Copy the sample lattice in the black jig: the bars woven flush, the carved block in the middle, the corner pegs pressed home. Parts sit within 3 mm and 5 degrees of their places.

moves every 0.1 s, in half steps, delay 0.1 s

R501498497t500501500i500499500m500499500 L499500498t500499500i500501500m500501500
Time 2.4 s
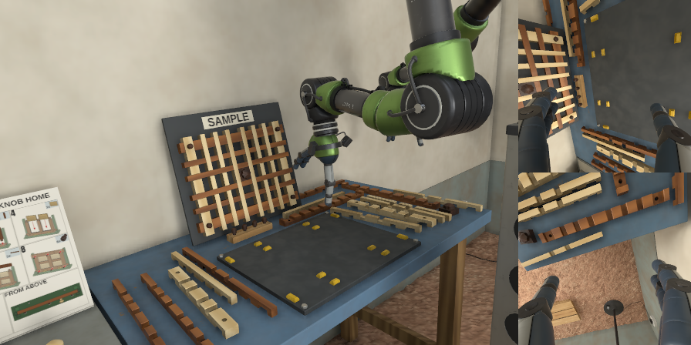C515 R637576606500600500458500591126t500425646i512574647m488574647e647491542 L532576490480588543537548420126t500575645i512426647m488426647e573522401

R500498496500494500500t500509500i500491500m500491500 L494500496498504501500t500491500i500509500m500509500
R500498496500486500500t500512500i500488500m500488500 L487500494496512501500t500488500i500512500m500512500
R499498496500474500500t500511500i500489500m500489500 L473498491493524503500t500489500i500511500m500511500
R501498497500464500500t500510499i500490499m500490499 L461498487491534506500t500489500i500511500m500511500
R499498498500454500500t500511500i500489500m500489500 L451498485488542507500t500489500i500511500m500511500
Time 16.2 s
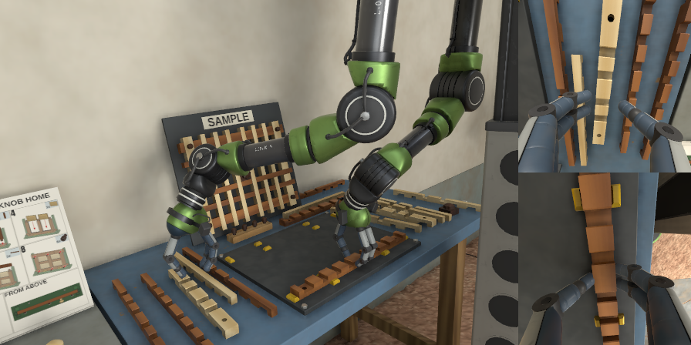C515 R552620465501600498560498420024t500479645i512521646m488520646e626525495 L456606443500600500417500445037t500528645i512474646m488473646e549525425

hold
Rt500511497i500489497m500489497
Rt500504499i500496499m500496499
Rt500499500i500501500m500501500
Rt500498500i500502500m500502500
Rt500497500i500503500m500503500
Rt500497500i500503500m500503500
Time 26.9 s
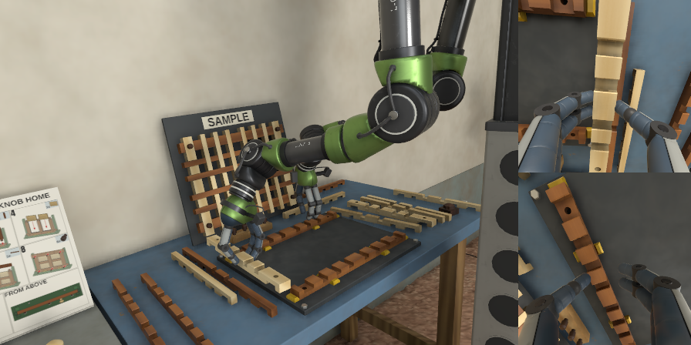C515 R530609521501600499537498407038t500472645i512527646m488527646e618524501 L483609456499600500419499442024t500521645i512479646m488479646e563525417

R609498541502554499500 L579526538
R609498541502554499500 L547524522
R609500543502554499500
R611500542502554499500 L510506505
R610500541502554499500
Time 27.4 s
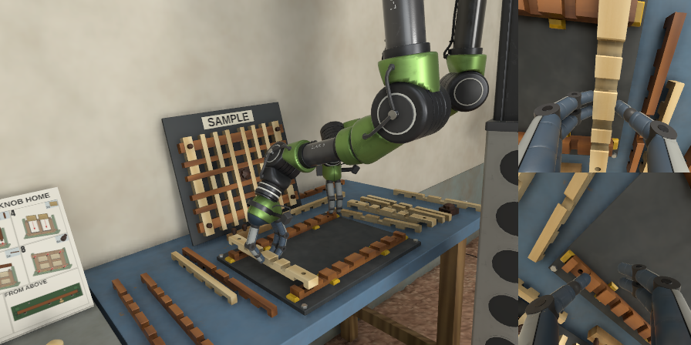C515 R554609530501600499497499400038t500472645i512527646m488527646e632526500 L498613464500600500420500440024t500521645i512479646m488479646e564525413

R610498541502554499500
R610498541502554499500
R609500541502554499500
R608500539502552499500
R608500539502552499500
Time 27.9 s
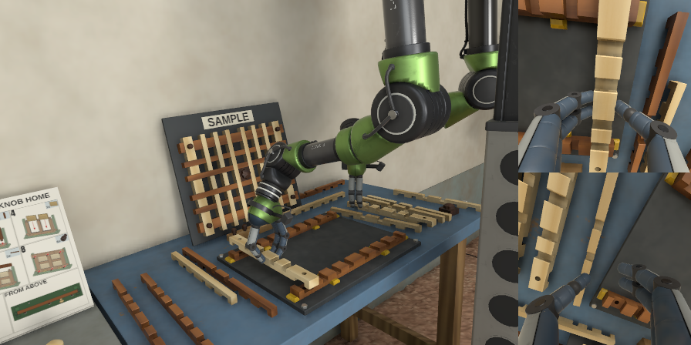C515 R575609538500600499461499408038t500472645i512527646m488527646e645525497 L498613464500600500420500440024t500521645i512479646m488479646e564525413

R608502539502552499500
R608508539502554499500 Lt500486495
R603518537502550499500
R584532529502542499500
R560542522502530499500
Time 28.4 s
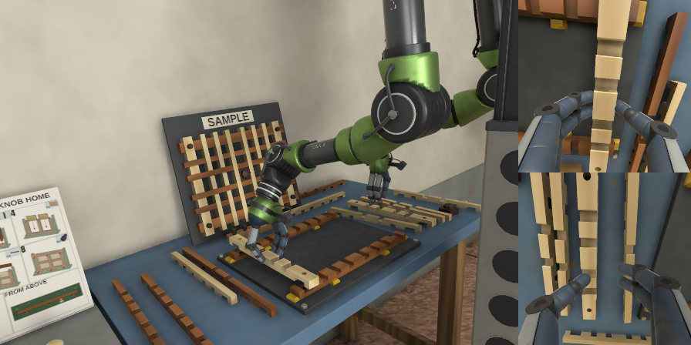C515 R596610546500600499431499427038t500472645i512527646m488527646e651524490 L498613464500600500420500440024t500521645i512479646m488479646e564525413

R535536512
hold
R507508502
hold
hold
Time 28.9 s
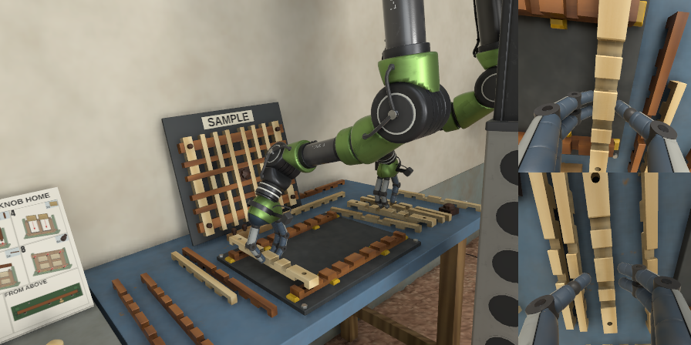C515 R602616548500600500424500435038t500472645i512527646m488527646e650524488 L498613464500600500420500440024t500521645i512479646m488479646e564525413

hold
R500514500500502500500 L500506500499498496500
R500528500t500503500i500496500m500496500 L499512498500498494500
R500538500t500504500i500495500m500495500 L499518498
R500540500 L500522500500500496500
R500528500t500504500i500495500m500495500 L500522500
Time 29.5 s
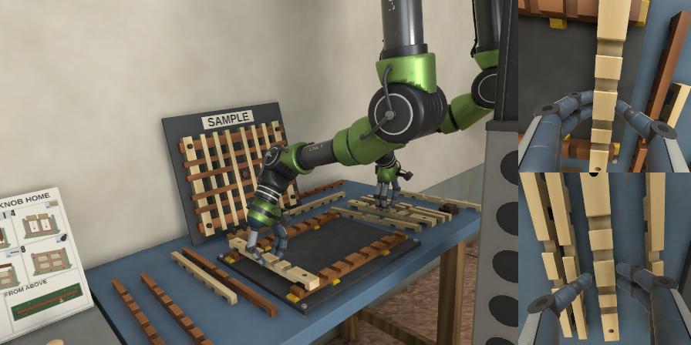C515 R602620548500600500424500435032t500474645i512523646m488524646e648524489 L498615464502600500421502439024t500521645i512479646m488479646e563525414

R501516497t500504500i500495500m500495500 L502522499
R502506499500500500500t500504500i500495500m500495500 L501522497
R502502499t500502499i500498499m500498499 L501522497
Rt500508497i500494498m500494498
Rt500514495i500489496m500490496 L502508499
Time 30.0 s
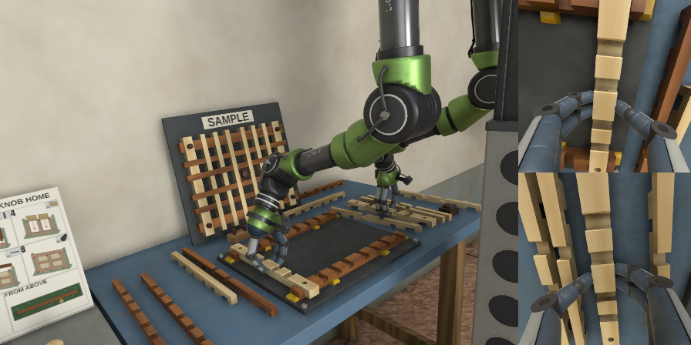C515 R602623548500600500424500435027t500477645i512521647m488521647e647524490 L498619464503600500420503439024t500521645i512479646m488479646e562525416

Rt500515495i500488496m500488496
Ri500488496
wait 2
R501476497 Lt500493498i500507498m500506498
R498452494 L502498499t500501500i500501500m500501500
R481426479 L502496499t500502500i500498500m500498500
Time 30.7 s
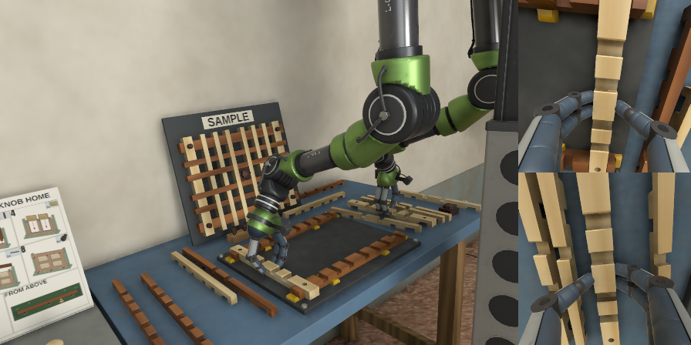C515 R602622548500600500424500435025t500478644i512520646m488520646e647524490 L498620464503600500420503439025t500521645i512479646m488479646e561525417

R461418460500502500500 L502490499t500502500i500497500m500497500
R435434433500504500500 L499470496t500502500i500497500m500497500
R414458413 L491450493i500503500m500503500
R401480401500504500500 L464438473t500495499i500505499m500505499
R395492395498504501500 L432440452501502502500t500488497i500510498m500509498
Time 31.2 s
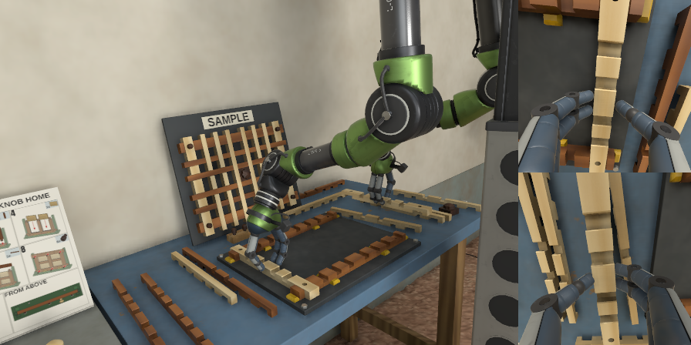C515 R593610540500600501423500436025t500478644i512520646m488520646e651524492 L498616464503600500421503439031t500524645i512476647m488476646e562525415

R396502395498506501500 L402458431t500498500i500502500m500502500
R400508398498506501500 L384476419499502503500t500499500i500502500m500502500
R418518416 L376490413499502503500t500504502i500497501m500497501
R438524436 L374496410m500498501
R463522461 L374498410500502504500
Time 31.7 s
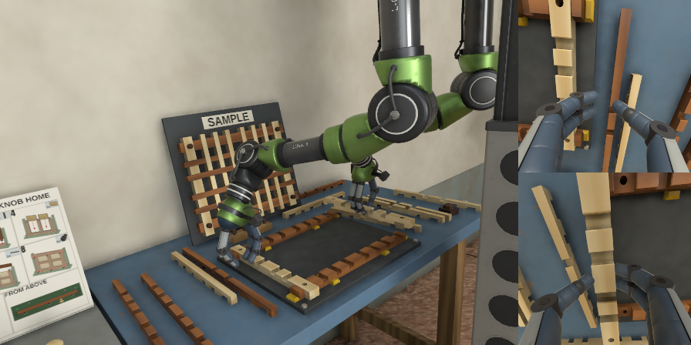C515 R573610521500600501421501439025t500478644i512520646m488520646e640525499 L480609452503600501420503440020t500519644i512482646m488482646e562525419

R482514481498502501500 L374498410498502505500
L377506411498504505500
R501500497 L384516417
L407530433
L435540455
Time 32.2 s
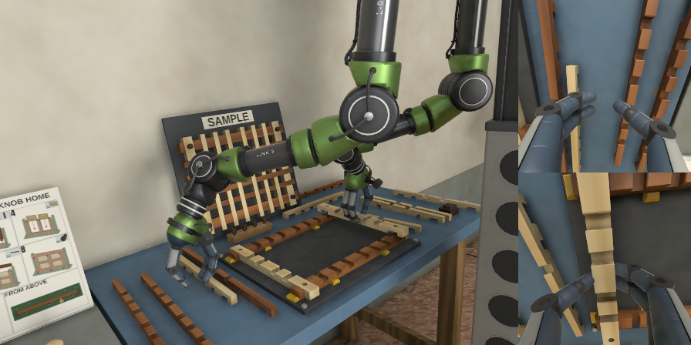C515 R568613517500600500420500440025t500478644i512520646m488520646e634526500 L457609437502600501419502442023t500521645i512480646m488480647e548525425

L465534475
L485520489
hold
hold
L502498499501500502500
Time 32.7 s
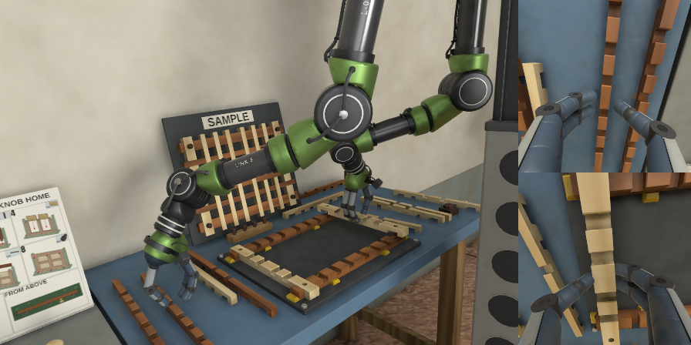C515 R568613517500600500420500440025t500478644i512520646m488520646e635526500 L446616429501600500418501442023t500521645i512480646m488480647e538524426

hold
hold
R498508501 L502514499
R498514501499500503500 L500530500499500503500t500496500i500503500m500504500
R498520501 L500540500t500495500i500504500m500505500
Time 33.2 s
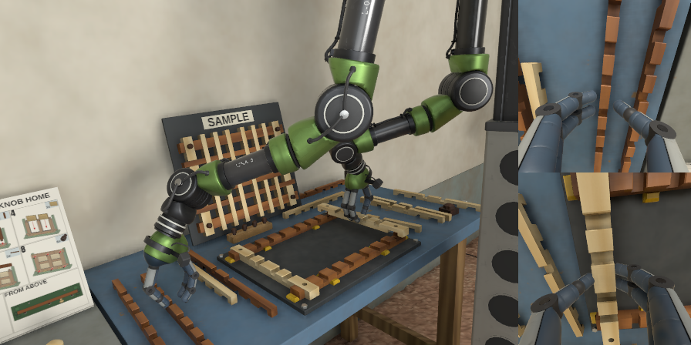C515 R568613517500600500420500440025t500478644i512520646m488520646e634526500 L446616429500600500418500442023t500521645i512480646m488480647e538524426

R500520500 L501540502i500504500
R500522500 L503528501t500495500i500504500m500505500
R502522499 Lt500495500i500504500m500505500
R502520499 Lt500501500i500504500m500501500
R502518499 Lt500497499i500501500m500502499
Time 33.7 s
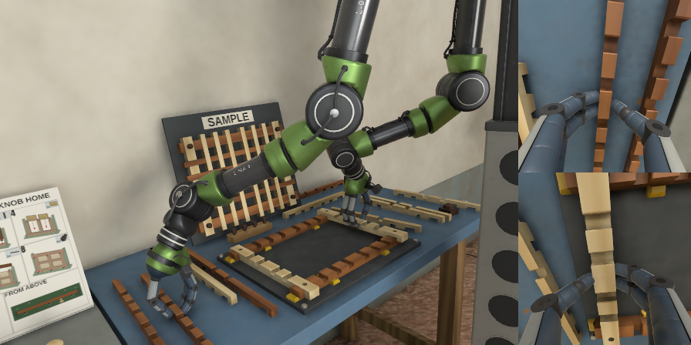C515 R568617517499600500420499440025t500478644i512520646m488520646e633526500 L446623430499600500418499442013t500515646i512485646m488485647e534523427

R502514499 Lt500491496i500506498m500507497
L502500499t500484493i500509496m500511496
Lt500483492i500511495m500512495
Lt500485493
Lt500486494i500512495m500513495
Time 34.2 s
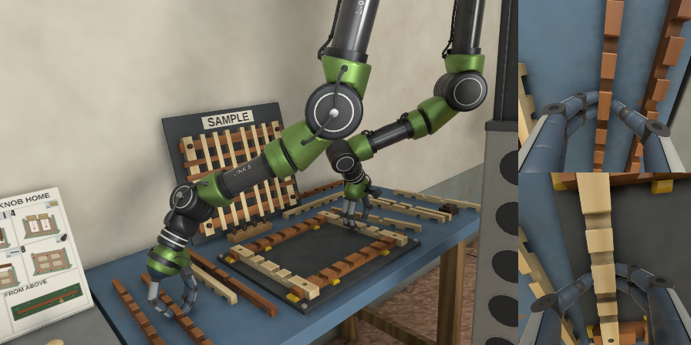C515 R568620517499600500420499440025t500478644i512520646m488520646e631526500 L446623429499600500418499442010t500514644i512486646m488486646e534523427

hold
Rt500510497i500490497m500491497 L502494499
Rt500504499i500497499m500497499 L502476499
R503498501t500499500i500501500m500501500 L505450502500502500500
R503496501t500498500i500502500m500502500 L519428516500510500500
R504490500t500497500i500503500m500503500 L537418535500520500500
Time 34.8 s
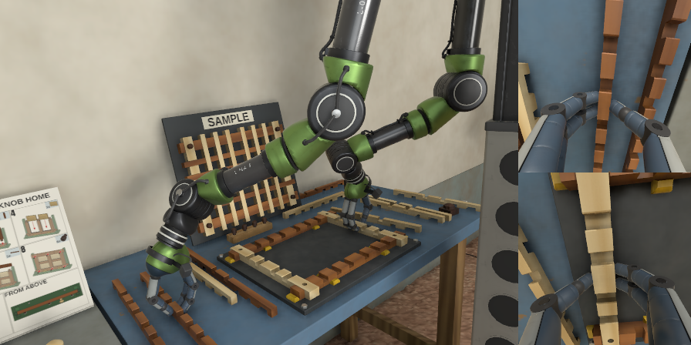C515 R568620517499600500420499440026t500477645i512520646m488520646e631526500 L446621429499600500418499442010t500513644i512486646m488486646e536523426

R504470500 L559432556500534500500
R513450506t500503501i500498500m500498500 L574454574500542500500
R540440525t500503500 L584476583502548499500
R572442547500498500500t500509498i500492498m500493498 L587488586502550499500
R604458567t500501500i500499500m500499500 L590494587502552499500
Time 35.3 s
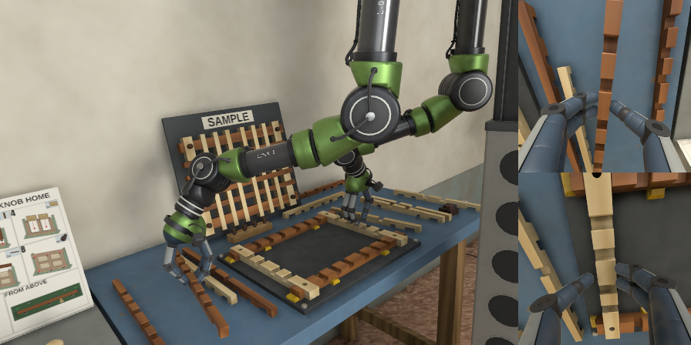C515 R568615517499600500420499440029t500476645i512522646m488522646e636526500 L455609438499600499409499458010t500513644i512486646m488486646e552525424

R620476576t500506499i500496499m500496499 L590496587500552500500
R628490581502498499500t500497501i500502501m500503501 L590498587500552500500
R631496582t500503500i500498500m500498500 L588500588502552499500
R631498582502496499500t500497501i500502501m500502501 L588500588502550499500
R631498582m500501501 L588500588502550499500
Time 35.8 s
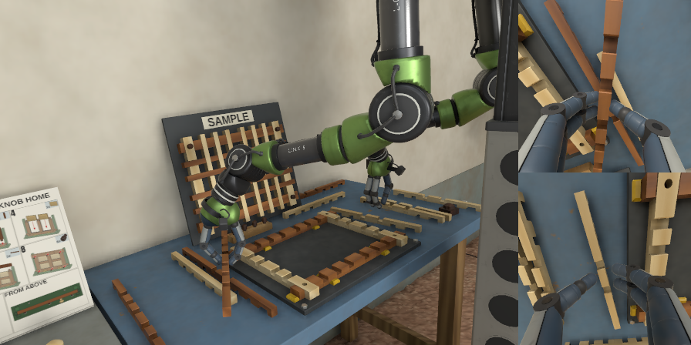C515 R591609532499600499421498439021t500480645i512519646m488519646e654523493 L474608457499600499400499495010t500513644i512486646m488486646e564525419

R631500582 L588500588502552499500
R632500584504496499500 L588500588502552499500
R632500584 L587500586502552499500
R632500584 L588500588501550497500
R630500584503498497500 L586498589501550497500
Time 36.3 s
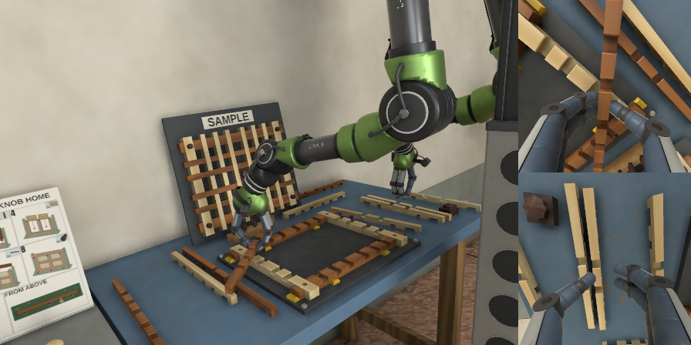C515 R617609548499600498422498437024t500479645i512520647m488520647e654520476 L491608474499600499404499529010t500513644i512486646m488486646e567524412

R632502584503496497500 L586500589501552497500
R630508584 L589500590502552499500
R624518580 L589500590502552499500
R600532564 L588504588502550499500
R571542545 L582508584501548497500
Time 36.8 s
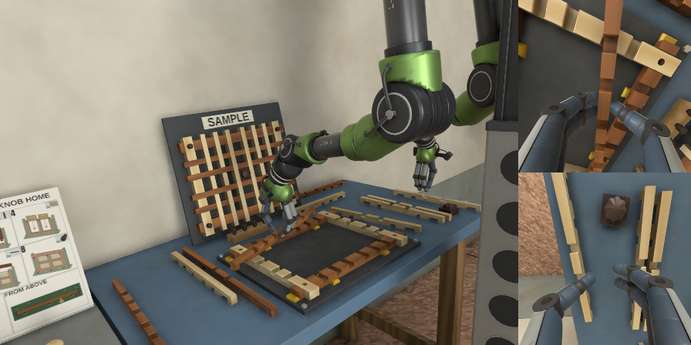C515 R642610564499600499424498435024t500479645i512520647m488520647e638522474 L509608491499600499420500560010t500513644i512486646m488486646e563524410

R540536525 L570518569501540497500
L553526552501530497500
R506508504502498499500 L532522533502518499500
R502502499 L517514515502510499500
Lt500487495i500513495
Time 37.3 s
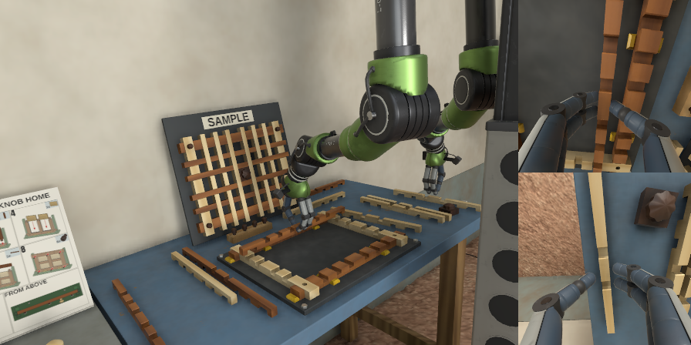C515 R651615570500600500424499435024t500479645i512520647m488520647e634523480 L521612504499600500438500579010t500513644i512486646m488486646e559525414

hold
hold
L500498500
L500500500
L498506501498500494500
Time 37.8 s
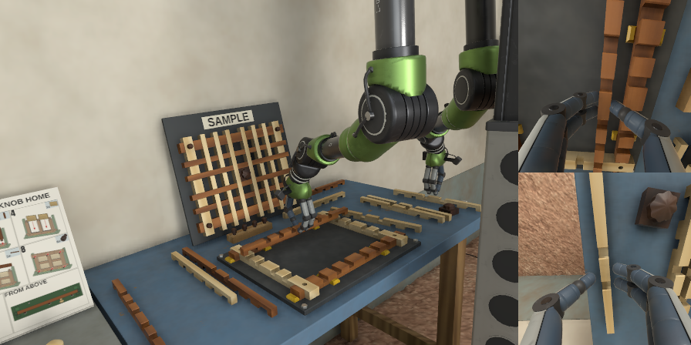C515 R651616570500600500424500435024t500479645i512520647m488520647e634523480 L522613505500600500440500580010t500514645i512486646m488486646e559525414

L496512501495498493500
L496518501495498493500
L498522501
L500524500
L502522499
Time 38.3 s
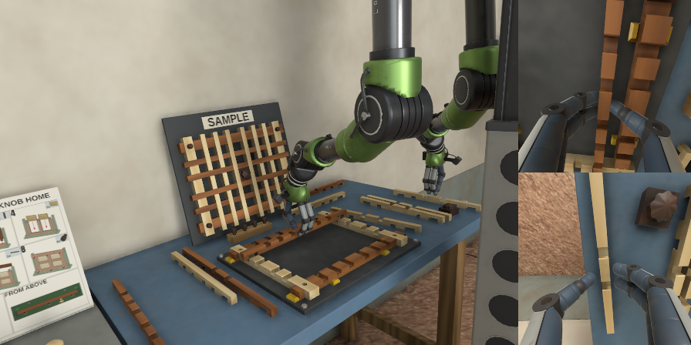C515 R651616570500600500424500435024t500479645i512520647m488520647e634523480 L522616505503600498439504579010t500514645i512486646m488486646e558525417

L501524497
L501522497
L501516497
hold
hold
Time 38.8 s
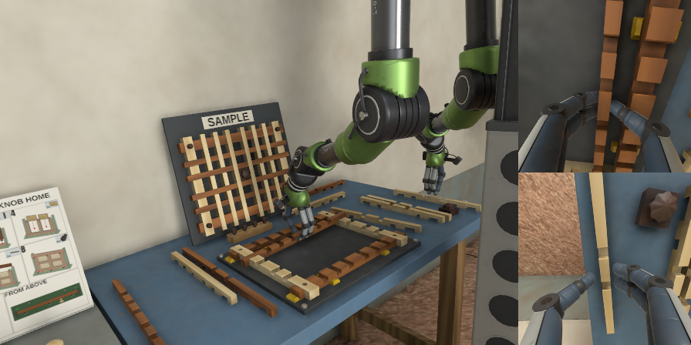C515 R651616570500600500424500435024t500479645i512520647m488520647e634523480 L522619505503600498439503579010t500514644i512486646m488486646e557525419

hold
L501498497
L501488497
L501478497
L501470497
L501474497
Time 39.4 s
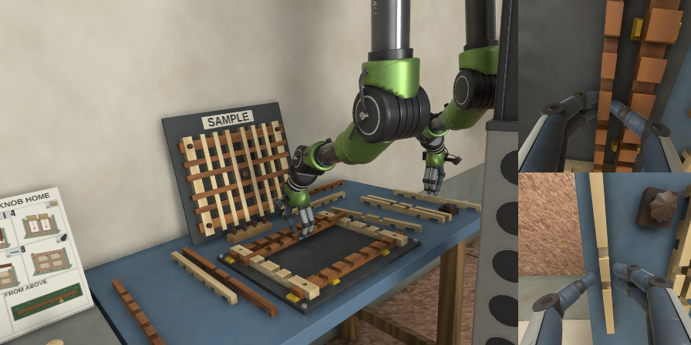C515 R651616570500600500424500435024t500479645i512520647m488520647e634524480 L522618505503600498439504579010t500514645i512486646m488486646e557526419

L501484497
hold
hold
hold
hold
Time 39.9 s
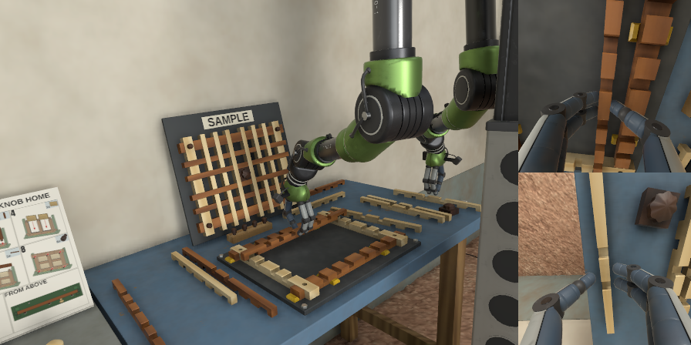C515 R651616570500600500424500435024t500479645i512520647m488520647e634523480 L522615505503600498439504579010t500514645i512486646m488486646e558525417

hold
hold
L499498498
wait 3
L502506499500502500500
L504512499
L504518499499502503500
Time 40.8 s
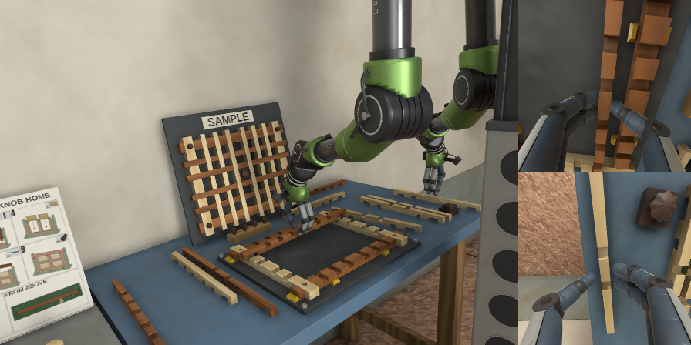C515 R651616570500600500424500435024t500479645i512520647m488520647e634523480 L522615505503600498439504579010t500514645i512486646m488486646e558525417

L501522497
L501522497
L501522497
hold
hold
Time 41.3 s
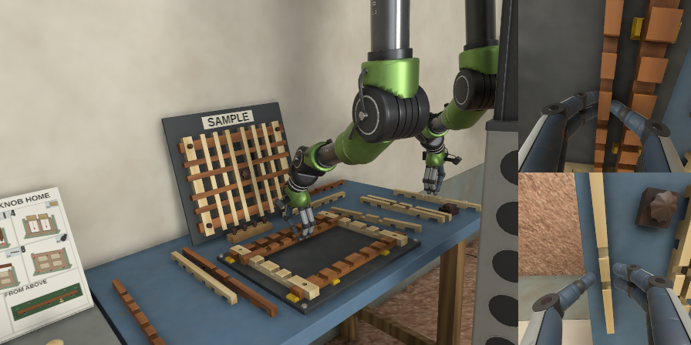C515 R651616570500600500424500435024t500479645i512520647m488520647e634523480 L522620505502600497440504580010t500514645i512486646m488486646e557525419

hold
hold
Lt500490497i500510496m500510496
Lt500497499i500503499m500503499
Lt500501500i500499500m500499500
Lt500502500i500498500m500498500
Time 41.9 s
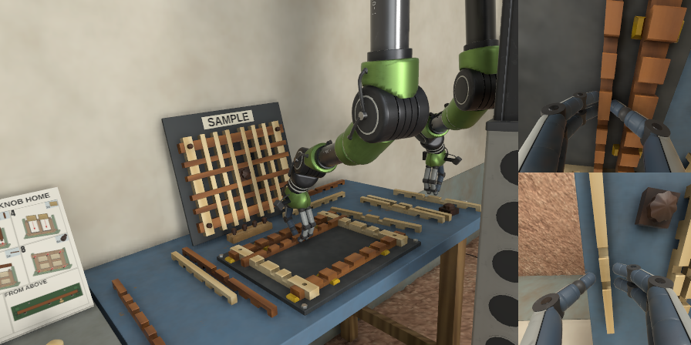C515 R651616570500600500424500435024t500479645i512520647m488520647e634523480 L522620505502600497440503580012t500515645i512485646m488485646e557526419

Lt500503500i500497500m500497500
hold
Lm500498500
Lt500502500i500499500m500498500
Li500499500
L500496500t500502500i500499500
L500492500
L499472498i500499500
L494452491500498500500t500501500i500498500m500499500
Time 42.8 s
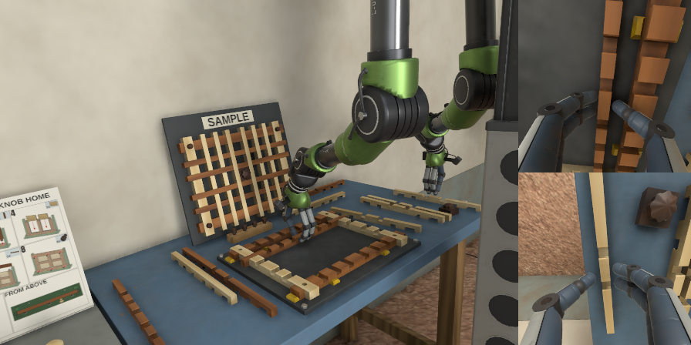C515 R651616570500600500424500435024t500479645i512520647m488520647e634523480 L522620505502600497440503580021t500520645i512482646m488481647e557526419

L474438472500486500500t500501500
L447438448500474500500m500499500
L422454427500462500500
L406472414500454500500
L400488408501450502500
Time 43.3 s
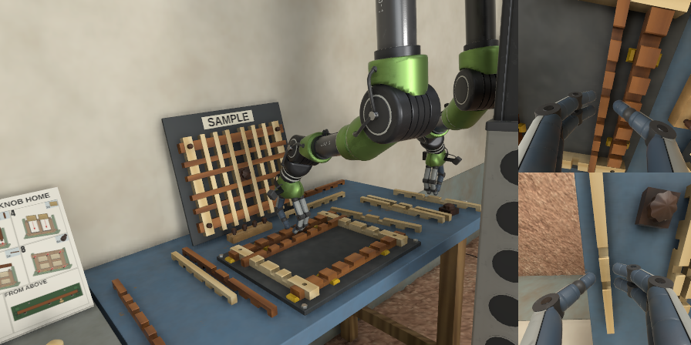C515 R651616570500600500424500435024t500479645i512520647m488520647e634523480 L515610499503600498432503573023t500521645i512480646m488480647e560525414

L396496403499450503500
L395498402499450503500
L395500402499448503500
L395500402499448503500
L393500402499448503500
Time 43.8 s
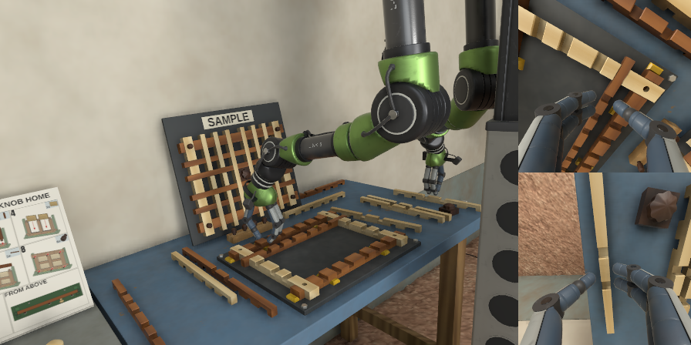C515 R651616570500600500424500435024t500479645i512520647m488520647e634523480 L495608482503600499411503546023t500521645i512480646m488480647e564525414

L393500402497448503500
L393500402497448503500
L394500404497448503500
L394500404499450503500
L393500402499450503500
